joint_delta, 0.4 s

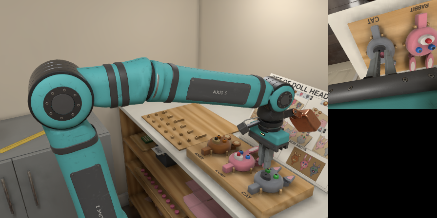R joints -3 -14 118 1 75 -7, 508 22 128, 0 1 -100, -16 99 1, 11. Base. Camera -10 -617 666, 28 87 -41, 95 -32 -3

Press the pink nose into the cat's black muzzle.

R509504502495494491496 B500500500
